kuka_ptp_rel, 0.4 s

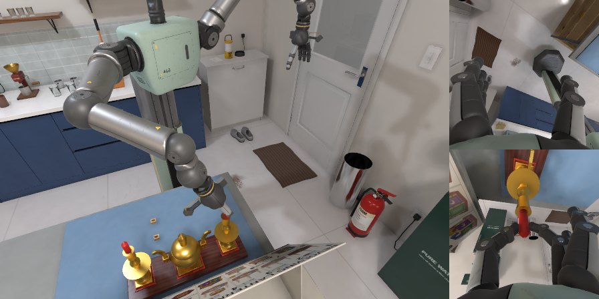R joints 87 44 -99 71 -63 19 -49, 649 -258 271, 10 38 -92, -98 19 -2, 12, tips 0 -16 144, 23 78 145, 0 14 146, -23 77 145. L joints -12 137 6 104 -66 41 -150, 456 471 517, 0 0 -100, 0 -100 0, 126, tips 0 76 145, 23 -74 147, 0 -74 147, -23 -74 147. Torso joints 917. Base. Camera 990 -592 906, -55 55 -63, 73 68 -3

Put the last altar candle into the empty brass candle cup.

R: PTP_REL {A1 -0.43, A2 -0.78, A3 -0.33, A4 -2.06, A5 0.01, A6 1.71, A7 -1.40}
R: GRIP(0.3)
L: PTP_REL {A1 -0.08, A2 0.02, A3 0.02, A4 -0.07, A5 0.02, A6 0.02, A7 -0.02}
